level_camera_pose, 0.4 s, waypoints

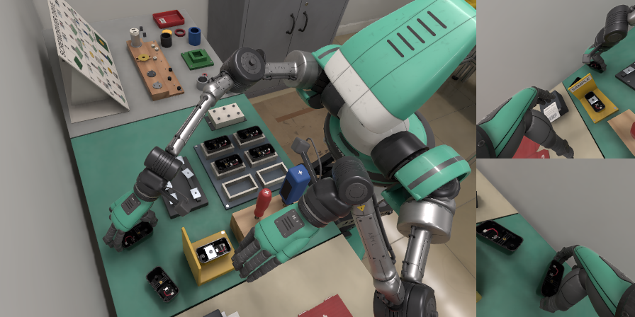R -165 765 316, 0 100 0, -77 0 -64, 80, tips 16 -1 124, 23 94 125, 6 94 125, -10 40 66, -21 39 59. L 117 581 225, 0 100 -1, 89 0 45, 96, tips 15 12 123, 21 -106 124, 4 -106 125, -13 -107 122, -28 -104 102. Base. Camera 1584, 9 80 59, 99 -11 0
R459691329500600500423500436080t500500500i500500500m500500500r500500500l500500500 L529645306500600499589500545096t500500500i500500500m500500500r500500500l500500500 B500500500

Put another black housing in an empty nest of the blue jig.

R459691329500600500423500436074t499503500i500496500m500496500l500501499
